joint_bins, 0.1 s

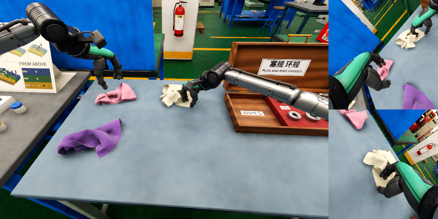R joints 85 30 -87 75 71 -48 15, 643 -64 16, 0 1 -100, 84 55 0, 29, tips 15 25 124, 24 69 126, 7 68 125, -10 40 66, -22 39 60. L joints 96 63 -77 107 75 -68 29, 558 220 173, 0 0 -100, -96 29 0, 50, tips 15 -14 124, 24 -79 125, 6 -79 126, -10 -40 66, -22 -39 59. Torso joints 229. Base. Head 4 36. Camera 149 6 444, 72 6 -70, 7 -100 -1

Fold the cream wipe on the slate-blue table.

128 128 128 128 128 128 128 85 128 128 128 128 128 128 128 128 128 128 128 128 128 128 128 128 128 128 128 128 128 128 133 128 128 128 128 128 128 128 128 128 128 128 128 128 128 128 128 128 128 128 128 128
